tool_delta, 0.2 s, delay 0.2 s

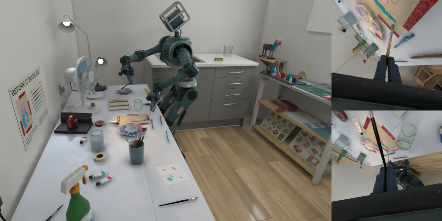R -245 480 1541, 32 63 -71, 48 53 69, 3. L -70 600 1324, -15 47 -87, 80 57 17, 7. Base. Camera 685, 1 42 91, 100 -3 0

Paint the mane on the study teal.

R500500500500500500497 L468458547500500499493 B500500500
